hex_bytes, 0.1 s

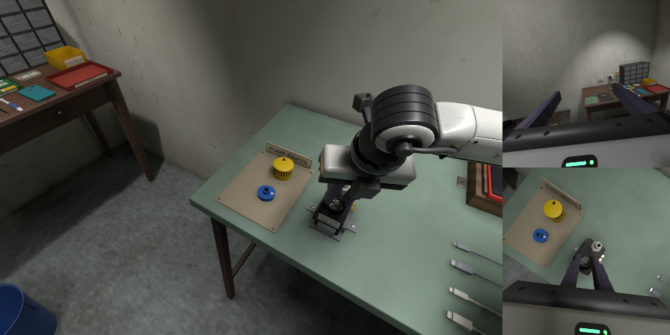R 179 404 316, 4 95 32, 99 0 -13, 27. L -660 20 -70, -79 7 61, 61 0 79, 128. Base. Head -12 45. Camera 488, 0 71 71, 100 0 0

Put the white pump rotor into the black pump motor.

800800800800800800AC3800800800800800800000800800800800800
